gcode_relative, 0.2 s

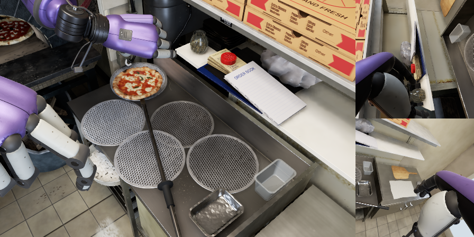R 560 42 1666, 0 0 -100, 100 0 0, 168, tips 26 -19 216, 41 182 218, 11 183 219, -17 70 115, -37 69 105. L 658 722 1455, 25 74 -62, -97 24 -10, 63, tips 26 -20 218, 26 -142 220, 11 -76 130, -17 -70 116, -38 -69 104. Camera 853 -234 2106, -8 69 -72, 99 12 0

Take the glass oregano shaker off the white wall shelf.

T2 G91 G1 X17.3 Y23.6 Z-2.2 A6.4 B-0.5 C-5.0 S62.4
